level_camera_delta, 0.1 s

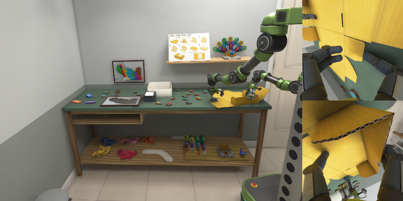R 851 662 1830, -35 89 -28, -3 -31 -95, 120, tips 0 -69 146, 12 68 146, -12 68 146. L 619 678 1912, 62 76 19, -76 64 -12, 44, tips 0 31 129, 12 -30 130, -12 -30 131. Base. Camera 703, -1 33 94, 100 4 0

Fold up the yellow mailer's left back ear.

R500514495493500500499t500500500i500500500m500499501 L500502503500500500499t500500500i500500500m500500500 B500500500
